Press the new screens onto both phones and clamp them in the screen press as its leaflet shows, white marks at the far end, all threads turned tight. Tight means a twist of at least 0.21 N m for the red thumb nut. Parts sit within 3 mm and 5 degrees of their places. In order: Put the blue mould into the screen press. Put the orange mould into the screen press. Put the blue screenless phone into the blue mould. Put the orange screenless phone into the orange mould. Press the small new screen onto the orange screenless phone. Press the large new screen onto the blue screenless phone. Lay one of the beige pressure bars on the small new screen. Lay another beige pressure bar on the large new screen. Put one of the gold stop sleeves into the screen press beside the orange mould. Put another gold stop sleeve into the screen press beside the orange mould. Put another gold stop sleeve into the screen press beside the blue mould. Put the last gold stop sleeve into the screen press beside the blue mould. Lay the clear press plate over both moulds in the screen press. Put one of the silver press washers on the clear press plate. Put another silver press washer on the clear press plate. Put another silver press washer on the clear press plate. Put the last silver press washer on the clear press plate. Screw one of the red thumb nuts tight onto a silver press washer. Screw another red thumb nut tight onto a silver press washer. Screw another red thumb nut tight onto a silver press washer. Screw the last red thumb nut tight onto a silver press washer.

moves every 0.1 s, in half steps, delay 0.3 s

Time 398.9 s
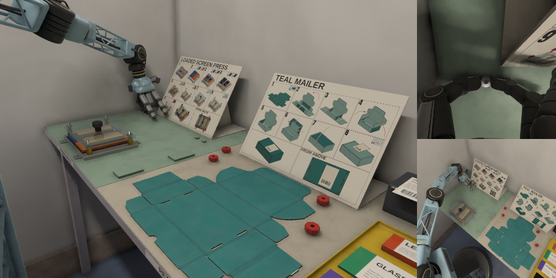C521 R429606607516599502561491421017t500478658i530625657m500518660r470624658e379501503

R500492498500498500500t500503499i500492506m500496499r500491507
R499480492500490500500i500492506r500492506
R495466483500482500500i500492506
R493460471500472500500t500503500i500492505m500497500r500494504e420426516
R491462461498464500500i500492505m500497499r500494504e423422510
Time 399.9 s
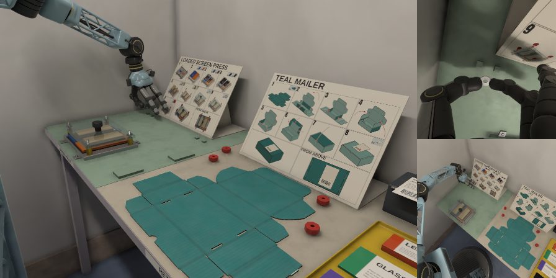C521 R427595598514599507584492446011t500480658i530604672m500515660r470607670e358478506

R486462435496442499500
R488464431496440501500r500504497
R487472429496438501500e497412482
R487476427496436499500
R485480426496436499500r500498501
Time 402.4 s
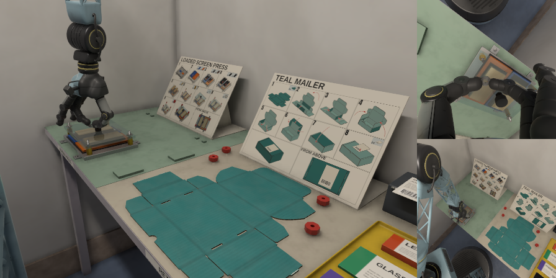C521 R404582485490599503403489522011t500480658i530600674m500515660r470600674e415399466

hold
hold
hold
R499508494
R496518489
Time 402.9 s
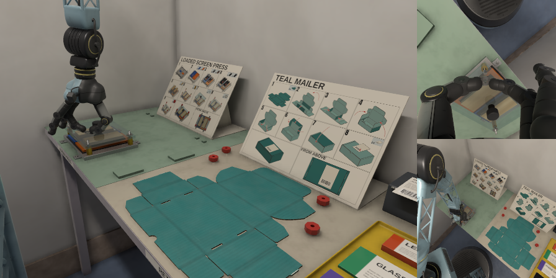C521 R404585482490599501401490511011t500480658i530600674m500515660r470600674e416401467

R496522491
R497520496
R500516502
R500514502
R501510504
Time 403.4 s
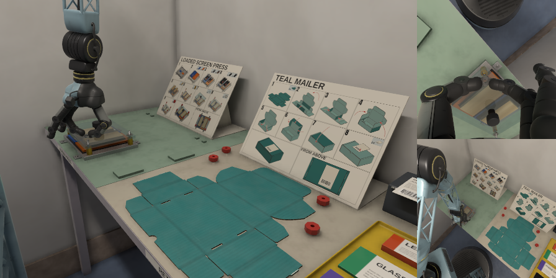C521 R403589481490599501401490512011t500480658i530600674m500515660r470600674e417405469

R499510504
R498510502
R500510500
R500510500
R500512500
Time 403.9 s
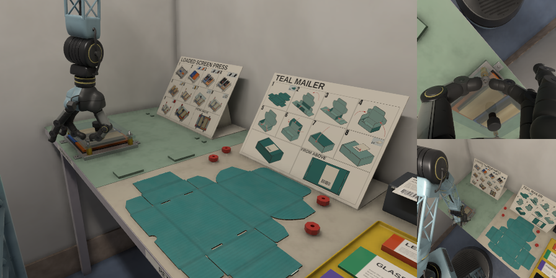C521 R403592482490599501401489512011t500480658i530600674m500515660r470600674e418408471

R500510500
R500508500
hold
hold
hold
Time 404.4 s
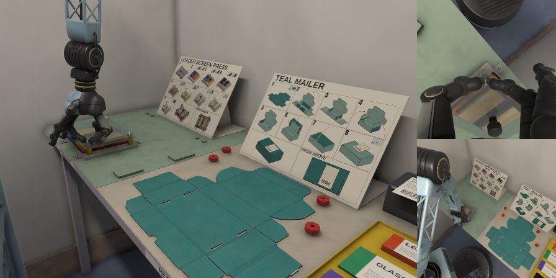C521 R403594482490599501401490512011t500480658i530600674m500515660r470600674e419410473

Rt500502499m500497498
Rt500501500m500499500
Rt500499500m500501500
hold
Rt500498500m500502500
Rt500498500
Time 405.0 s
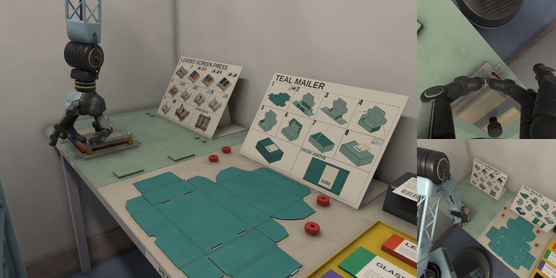C521 R403594482490599501401490512011t500480658i530600674m500515660r470600674e418410473

Rt500495500m500503500
Rt500491500i500508496m500508500r500508496
Rt500490501i500515491r500515491
Rt500491501i500516489m500506500r500516489
Ri500514490r500514490
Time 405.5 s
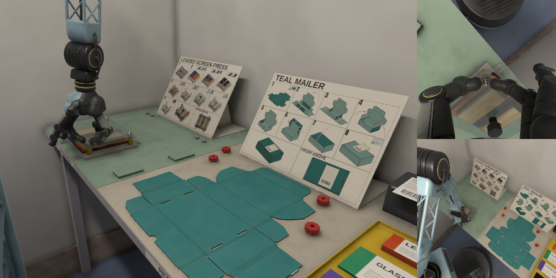C521 R403594482490599501401490512019t500476657i530602673m500519660r470602673e418410473

Ri500511491r500511491
Rt500498501
R500494500t500500501i500503497r500504496
R500482500i500505496
R500456500t500503501i500505496
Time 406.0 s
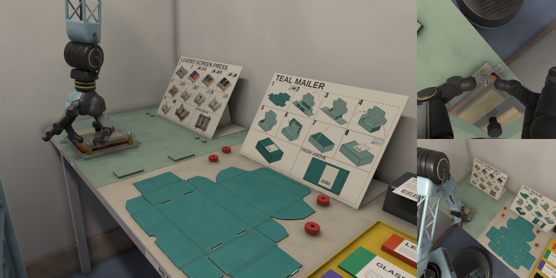C521 R403594482490599501401490512033t500468657i530620661m500524660r470623659e418410473

R500434498t500505500i500504496
R500420500i500501499
R500422498i500501499
R500444500i500503497
R500468500
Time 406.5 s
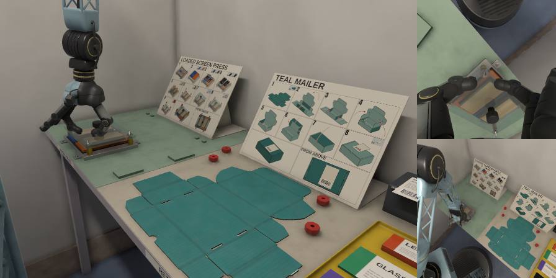C521 R403583481490599501401490512029t500472658i530623659m500524660r470624657e415399466

hold
R500496502
hold
hold
B497500496
